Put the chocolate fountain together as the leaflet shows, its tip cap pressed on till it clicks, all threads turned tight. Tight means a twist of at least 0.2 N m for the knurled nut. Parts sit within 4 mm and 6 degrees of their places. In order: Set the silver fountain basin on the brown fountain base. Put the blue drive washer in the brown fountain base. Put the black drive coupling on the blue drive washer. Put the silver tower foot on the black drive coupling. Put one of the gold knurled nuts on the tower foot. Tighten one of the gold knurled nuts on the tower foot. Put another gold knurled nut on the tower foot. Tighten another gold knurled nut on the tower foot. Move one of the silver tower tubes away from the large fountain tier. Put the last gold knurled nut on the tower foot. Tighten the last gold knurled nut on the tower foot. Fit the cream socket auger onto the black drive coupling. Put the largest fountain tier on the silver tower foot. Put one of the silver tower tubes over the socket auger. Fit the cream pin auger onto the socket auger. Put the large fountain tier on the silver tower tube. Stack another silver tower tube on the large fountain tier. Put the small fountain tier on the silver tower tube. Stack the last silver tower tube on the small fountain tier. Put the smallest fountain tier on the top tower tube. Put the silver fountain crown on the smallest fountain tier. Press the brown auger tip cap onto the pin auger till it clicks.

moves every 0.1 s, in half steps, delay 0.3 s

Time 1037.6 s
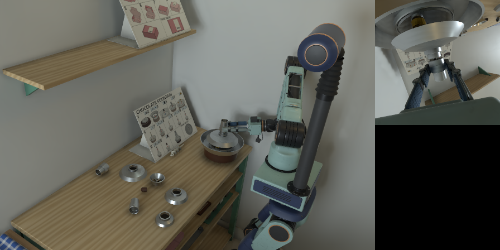C530 R567736659402517514486500401045e633637636

R499510498
R499510498
R499508498
R499508498
R499510498
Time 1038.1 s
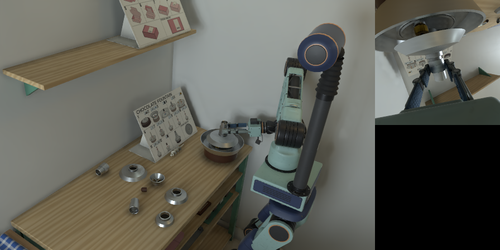C530 R567739660402517514486500401045e634640637

R501510497
R499510498
R500500500
hold
hold
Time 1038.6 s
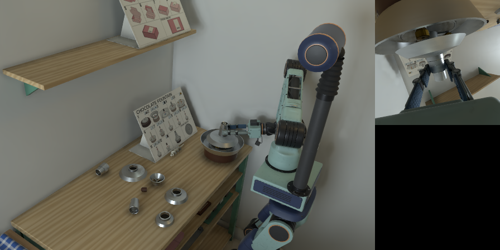C530 R568741660402516514486500401045e634642638

hold
hold
hold
R499500498500500500525
hold
hold
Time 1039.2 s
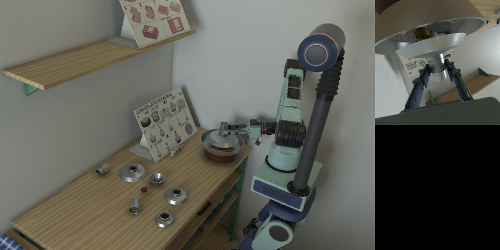C530 R567740660402517514486500401045e634641638

hold
hold
hold
hold
hold
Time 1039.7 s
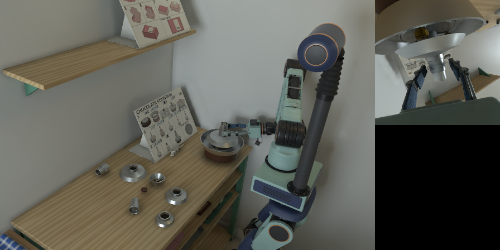C530 R567740659402517514486500401070e634641638

R479488503
R457474505
R448470505
R455472506
R474484503
R494494501
hold
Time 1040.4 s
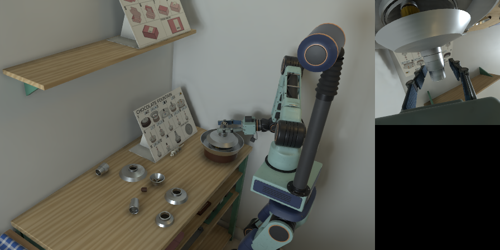C530 R558735661402517513486500401070e628636636

hold
R498476496501492493460
R496452489499482485460
R487440459498472476460
R473446437500466470460
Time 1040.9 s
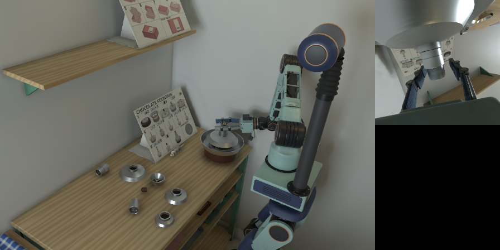C530 R557732661402519512488501401070e627633634

R442464452503460464468
R415488487506456460500
R402502526509458463500
R404508550510462467500
R405508561512464471500
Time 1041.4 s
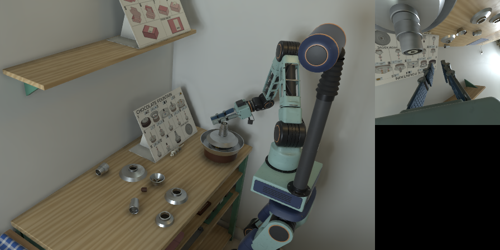C530 R545721651414547481522500402021e611614618

R404512566514466472500
R411520562516468475500
R420532557519466476500
R440562544522464474500
R462594527525464475500
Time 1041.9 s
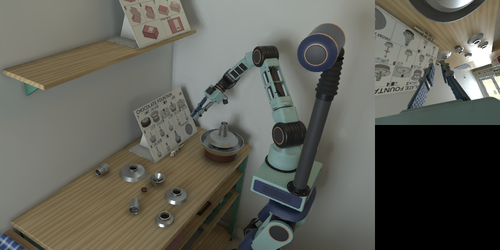C530 R522724665439570462552499415021e593623623

R484612513525464479500
R497618504524466482500
R504614503521472484500
R503600501518478488500
R503580501512486493500
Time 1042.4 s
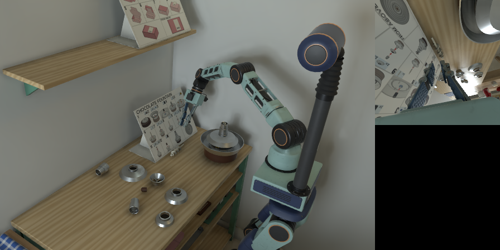C530 R510749674474590464580500440021e569650630

R502556499508494498500
R503532501
hold
R500500500500500500500
hold
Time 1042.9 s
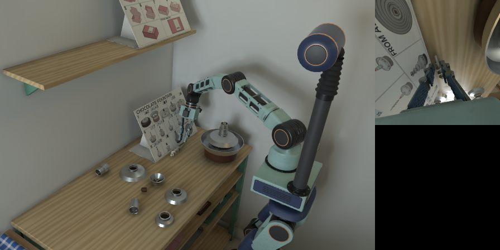C530 R511767674483594470587500450021e564659629

hold
R500502500493500504500
R500504500488498507500
R502508504484498509500
R502510504484500509500
R501520502489500506500
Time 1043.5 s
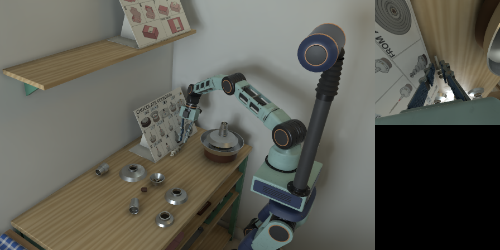C530 R511768674481592466587500451021e565663631

R500528500
R499530498
R500528500
R501518502
hold
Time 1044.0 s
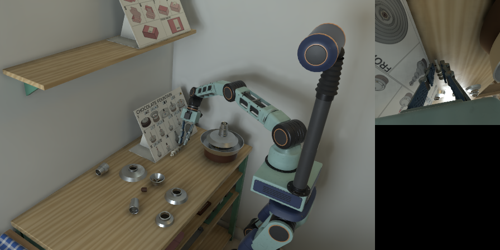C530 R511774675478588459587499451021e567673635

R498500501501500502500
hold
hold
R500498500500500500479
hold
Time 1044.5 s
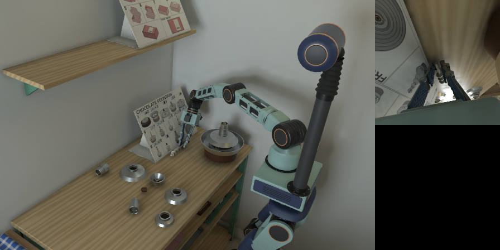C530 R511776675477588459587500451021e567675636

hold
hold
hold
hold
hold
hold
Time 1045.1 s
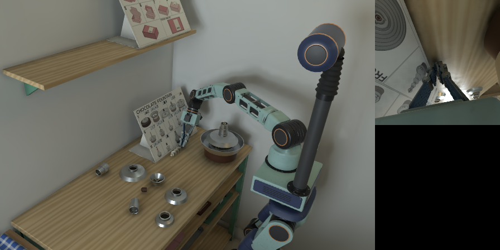C530 R511776675477588459587500451007e568675636

R502474499
R506446499505498497500
R519420494519496489500
R536406487533492482500
R546394484542490477500
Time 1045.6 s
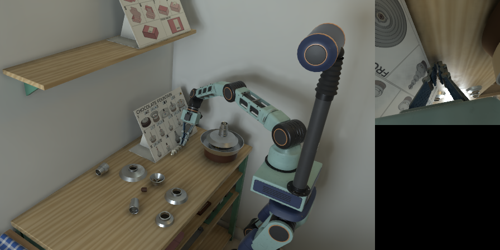C530 R511772675477589460587500451007e568673635

R550390484546490475500
R548394483544490476500
R547394486544490476500
R549392485547490477500
R548390483548490479500
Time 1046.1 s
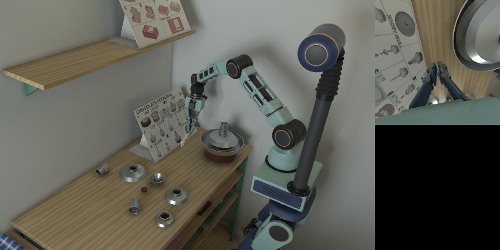C530 R522746671495600492591502458006e565634616

R546390484546490480500
R547392486547492481500
R549392485549492482500
R554394482551492481500
R564410479551492481500
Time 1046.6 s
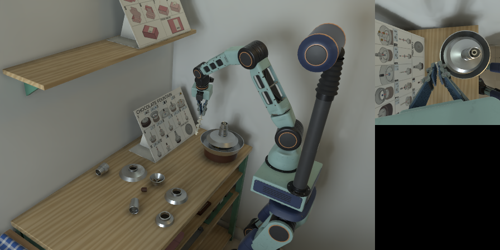C530 R535716667511593535594501467006e570609583

R572428477550492484500
R579456473548494488500
R583486473543494488500
R562512480534494491500
R533528489520498496500
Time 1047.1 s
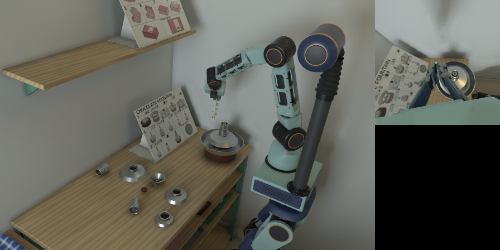C530 R552693661517566573597501477006e589597559

R513524495
hold
R503502501
hold
hold
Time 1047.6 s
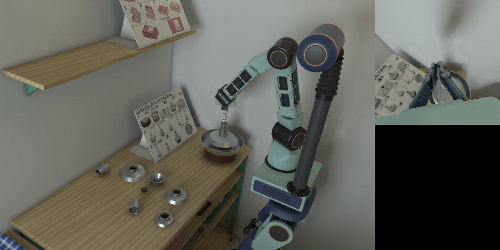C530 R563697656518548586598500480007e591597554

R498500501502504499500
R499504503504510498500
R496508502504510498500
R496510500
R501510502
